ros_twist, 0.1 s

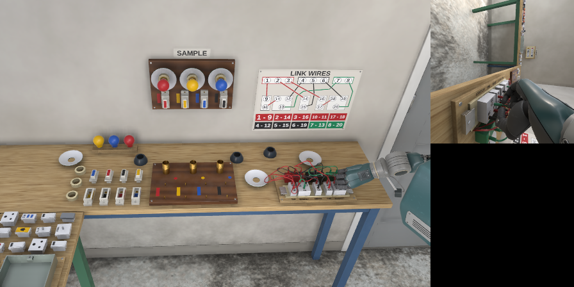R 415 -59 916, 72 4 -69, -4 100 1, 2, tips 17 35 106, 18 59 108, 6 44 72, -10 41 65, -21 39 59. Base. Camera -211 902 1916, 66 -42 -63, -51 -86 3

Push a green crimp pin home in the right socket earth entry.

twist: {linear: {x: -0.007, y: -0.005, z: 0.000}, angular: {x: -0.02, y: 1.26, z: 0.04}}
gripper: {position: 0.001}
thumb: {thumb_x: 0.000, thumb_y: 0.000, thumb_z: 0.000}
index: {index_x: 0.000, index_y: 0.000, index_z: 0.000}
middle: {middle_x: 0.000, middle_y: 0.000, middle_z: 0.000}
ring: {ring_x: 0.000, ring_y: -0.010, ring_z: 0.008}
little: {little_x: 0.000, little_y: 0.000, little_z: 0.000}
cmd_vel: {linear: {x: 0.000, y: 0.000}, angular: {z: 0.00}}
